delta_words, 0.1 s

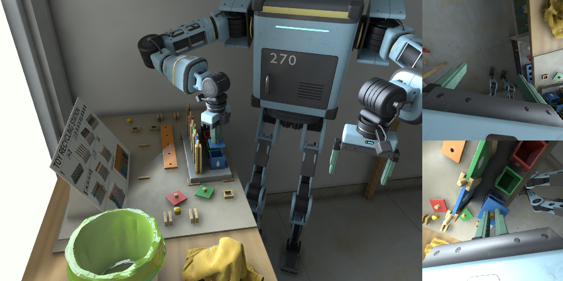R 21 621 985, 1 100 0, 59 -1 81, 12. L 367 503 641, 0 100 0, -94 0 35, 110. Base. Camera 771, 0 54 84, 100 -1 0

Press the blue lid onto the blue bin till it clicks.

R right 3 down 18 tipaway 0 close 12 L right 0 B500500500
